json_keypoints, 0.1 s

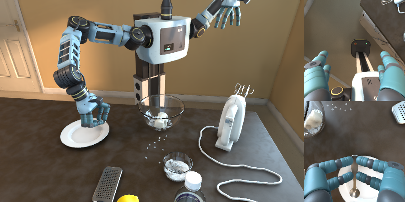R 330 -572 78, 21 35 -91, 39 -89 -25, 4, tips 19 -10 109, 19 11 109, -19 10 109, -19 -9 109. L 348 145 378, 0 0 -100, 0 -100 0, 112, tips 19 66 131, 19 -66 131, -19 -66 131, -19 66 131. Camera 960 -817 541, -69 54 -49, 62 79 0
{"right": {"points": [305.0, -613.7, 187.9, 325.6, -561.4, 81.1, 335.1, -582.9, 75.2], "thumb": [18.5, -9.6, 108.5], "index": [18.6, 10.8, 108.9], "middle": [-18.6, 10.4, 109.1], "ring": [-18.6, -9.4, 109.1]}, "left": {"points": [348.7, 144.9, 497.9, 348.5, 79.3, 377.8, 348.4, 211.0, 378.0], "thumb": [18.6, 66.1, 131.0], "index": [18.6, -66.0, 131.1], "middle": [-18.6, -66.1, 131.1], "ring": [-18.6, 66.1, 131.0]}}

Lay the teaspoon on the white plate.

{"right": {"points": [304.9, -609.2, 173.7, 317.7, -578.9, 57.8, 324.2, -597.6, 55.4], "thumb": [18.5, -0.6, 100.9], "index": [18.6, -2.1, 98.6], "middle": [-18.6, -2.4, 98.8], "ring": [-18.6, 2.6, 99.3]}, "left": {"points": [348.9, 145.1, 497.9, 348.7, 79.3, 377.9, 348.6, 211.0, 377.9]}}
